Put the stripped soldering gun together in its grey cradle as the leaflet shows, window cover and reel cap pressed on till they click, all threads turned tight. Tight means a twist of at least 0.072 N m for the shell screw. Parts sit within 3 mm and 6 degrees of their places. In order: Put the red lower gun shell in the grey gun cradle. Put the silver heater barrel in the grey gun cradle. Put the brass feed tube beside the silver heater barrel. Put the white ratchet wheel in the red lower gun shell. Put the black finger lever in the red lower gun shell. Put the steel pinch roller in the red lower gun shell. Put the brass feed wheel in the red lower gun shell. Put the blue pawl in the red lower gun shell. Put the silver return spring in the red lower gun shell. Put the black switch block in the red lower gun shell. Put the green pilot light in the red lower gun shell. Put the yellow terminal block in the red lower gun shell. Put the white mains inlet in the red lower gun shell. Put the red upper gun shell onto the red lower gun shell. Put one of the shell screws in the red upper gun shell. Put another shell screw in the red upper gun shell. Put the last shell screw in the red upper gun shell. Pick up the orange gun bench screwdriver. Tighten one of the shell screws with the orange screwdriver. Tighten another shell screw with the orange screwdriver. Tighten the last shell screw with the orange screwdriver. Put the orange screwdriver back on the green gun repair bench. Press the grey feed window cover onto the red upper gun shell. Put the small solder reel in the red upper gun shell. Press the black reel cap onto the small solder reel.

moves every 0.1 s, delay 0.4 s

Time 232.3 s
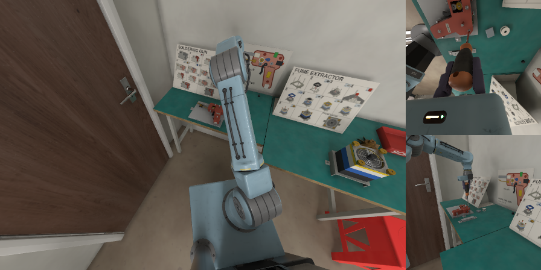C555 R536622424499600500541500591033e518556347 E491555

R499496500500493500500
R497496500500480500500
R495497501500465500500
R494499501500453500500
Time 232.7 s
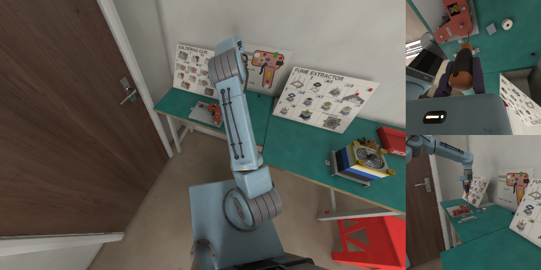C555 R536622424499600500543501590033e518556347 E491555

R493499499500446500500
R492499497500443500500
R493499496500444500500
R494500495500443500500
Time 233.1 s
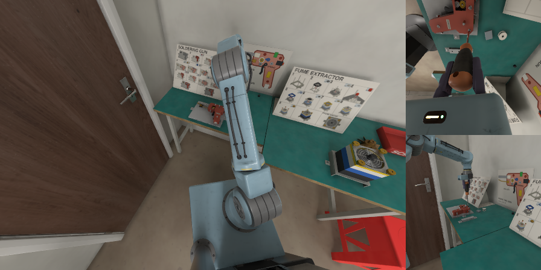C555 R534621424500600500497500600033e521554346 E491555

R495500494500443500500
R497500493500442499500
R499500492500442499500
R500499492500443500500
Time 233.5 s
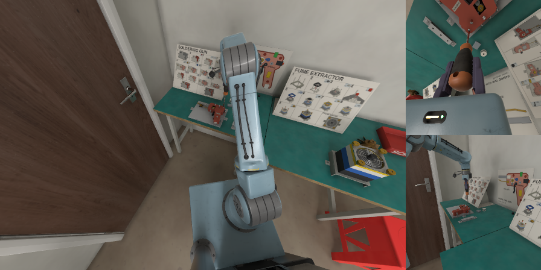C555 R531620422500600500423500563033e527550344 E491555

R501499492500443500500
R503500493500444500500
R505500494500445500500
R506499495500446500500e515496496
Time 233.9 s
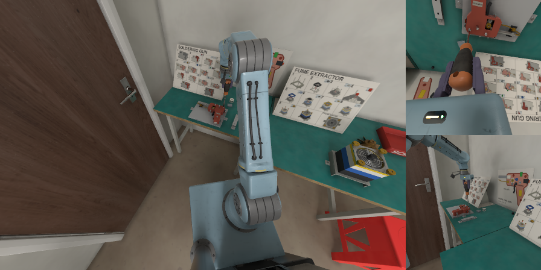C555 R531621419501600501402502481033e533546341 E491555

R507499496500445500500e515497497
R507500498500447500500
R508500499500448500500
R507500500500448500500
